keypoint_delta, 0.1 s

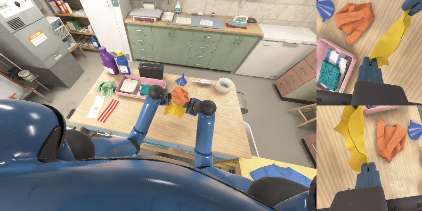R 186 601 368, -17 82 54, 35 -46 81, 2. L 68 591 413, 35 85 39, 5 40 -91, 2. Base. Camera 850, 0 85 53, 100 0 0

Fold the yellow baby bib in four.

R497496496508504498501508492 L495505490498498505502500496 B500500500
